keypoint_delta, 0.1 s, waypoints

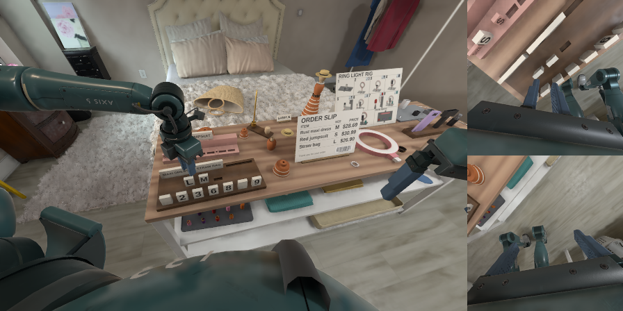R 323 241 142, 0 100 0, 96 0 -29, 110. L -132 363 321, 0 100 2, 74 1 -67, 24. Base. Head 17 44. Camera 1144, 0 70 72, 100 0 0

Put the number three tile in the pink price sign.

R500500500 L516515471484500487519500511 B500500500 E498500
